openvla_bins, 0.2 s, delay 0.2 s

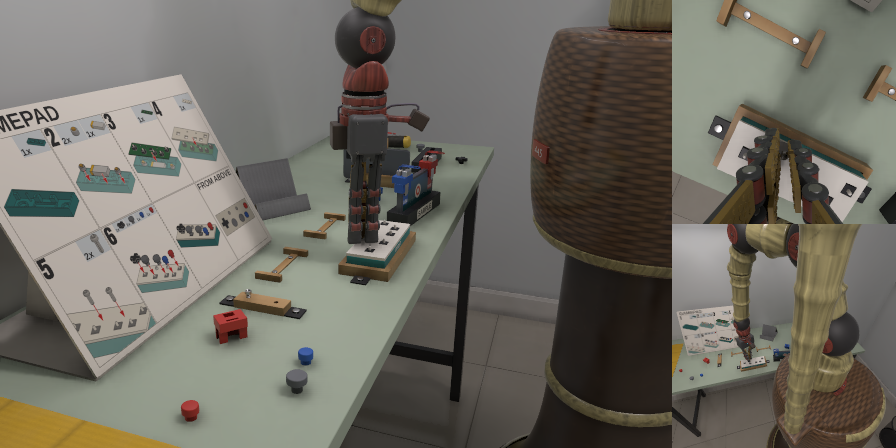R 39 8 927, 0 94 35, -15 -35 93, 8. Base. Camera 382, 0 -94 -35

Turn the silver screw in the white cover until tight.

129 127 130 128 208 158 11 128 128 128
